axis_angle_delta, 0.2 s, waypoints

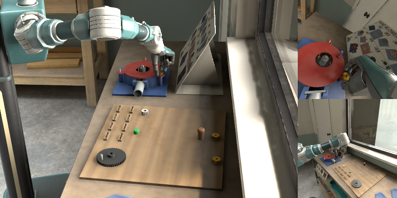R 541 -77 76, -1 2 -100, 68 73 1, 33, tips 15 23 124, 24 71 126, 6 71 125, -10 41 66, -22 39 59. Base. Camera 152 -1812 906, 17 86 -47, 98 -21 -3

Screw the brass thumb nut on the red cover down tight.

position: 0.0 -0.1 0.0; rotation: 0.00 -0.02 1.00 13.6; gripper: 3.3; thumb: 0.0 0.0 0.0; index: 0.0 0.1 0.0; middle: 0.0 0.0 0.0; ring: 0.0 0.0 0.0; little: 0.0 0.0 0.0
base: 0.0 0.0 0.0
